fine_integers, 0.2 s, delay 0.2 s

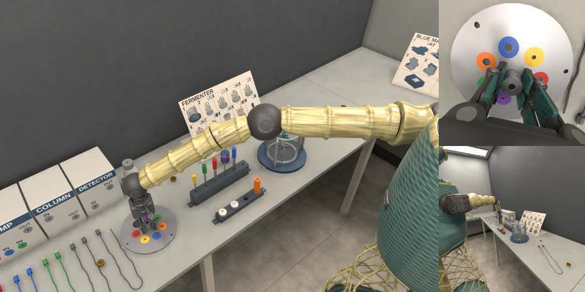R 961 105 30, 0 0 -100, 75 66 0, 29. Base. Camera 426 694 1112, 26 -68 -68, -94 -33 -3
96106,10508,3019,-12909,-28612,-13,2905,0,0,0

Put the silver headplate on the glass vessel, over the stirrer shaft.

96131,10447,3484,-12950,-28637,101,0,1,0,-5
